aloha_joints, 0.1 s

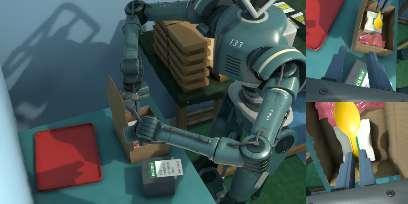R joints 77 45 -94 111 -102 77 -22, 411 -151 116, 1 8 -100, 100 -2 0, 8. L joints 78 46 -79 93 118 -62 127, 492 85 250, -3 -72 -69, -100 3 1, 33. Torso joints 451. Base. Camera 849 1206 1349, -27 -72 -64, -92 38 -4
[1.367, 0.797, -1.383, 1.621, 2.056, -1.086, 2.211, 0.30, 1.351, 0.781, -1.641, 1.935, -1.774, 1.347, -0.378, 0.07, 0.451, 0.000, 0.000, 0.000]

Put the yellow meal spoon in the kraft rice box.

[1.372, 0.720, -1.375, 1.516, 2.063, -1.120, 2.160, 0.30, 1.353, 0.791, -1.634, 1.892, -1.760, 1.344, -0.415, 0.07, 0.451, -0.014, -0.001, 0.021]
